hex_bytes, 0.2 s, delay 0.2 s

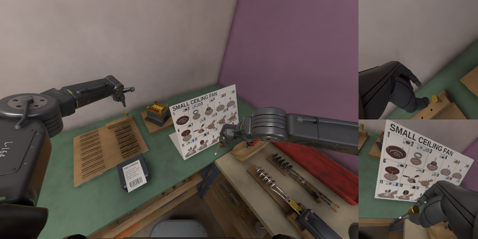R 167 396 258, -19 97 -15, -1 15 99, 6, tips 13 27 105, 13 53 105, 6 38 55, -8 36 48, -18 34 44. L -338 457 579, -1 100 0, 49 1 -87, 15, tips 13 -20 104, 13 -59 105, 5 -36 62, -9 -34 55, -18 -33 50. Base. Head 0 46. Camera 1465, 0 72 70, 100 0 0

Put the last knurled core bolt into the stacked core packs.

7FE7FC7FF800800800FFF800800800800800800800800800800800800800800800800800800800800800CF08008008008008008008008008008008008008008008008027FD7FD800800
